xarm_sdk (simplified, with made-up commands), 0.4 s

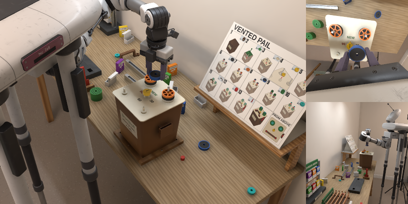R 420 -275 360, 0 0 -100, -9 -100 0, 48. Base. Camera -494 -765 1117, 66 36 -65, 49 -87 1
arm.set_servo_cartesian([420.4, -274.5, 360.3, 179.8, 0.1, -5.3])
arm.set_gripper_position(373)
base.move(0.0, 0.0, 0.0)

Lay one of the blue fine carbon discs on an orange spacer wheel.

arm.set_servo_cartesian([420.2, -274.7, 360.4, 179.7, 0.1, -5.3])
arm.set_gripper_position(355)
base.move(-6.9, -36.7, 0.0)
